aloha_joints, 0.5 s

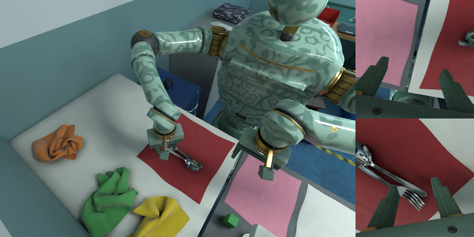R joints 116 34 -105 94 128 -97 37, 563 -168 859, -1 0 -100, 76 -65 -1, 48. L joints 127 27 -100 105 141 -104 107, 486 87 946, 0 0 -100, -2 -100 0, 75. Torso joints 189. Base. Camera 773 7 1405, -51 -32 -79, -57 82 4
[2.223, 0.472, -1.742, 1.837, 2.465, -1.807, 1.872, 0.68, 2.029, 0.599, -1.825, 1.635, 2.238, -1.696, 0.651, 0.43, 0.189, 0.000, 0.000, 0.000]

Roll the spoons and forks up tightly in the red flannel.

[2.128, 0.348, -1.744, 1.623, 2.394, -1.794, 1.785, 0.54, 2.069, 0.613, -1.902, 1.544, 2.261, -1.647, 0.866, 0.46, 0.190, 0.000, 0.000, 0.000]
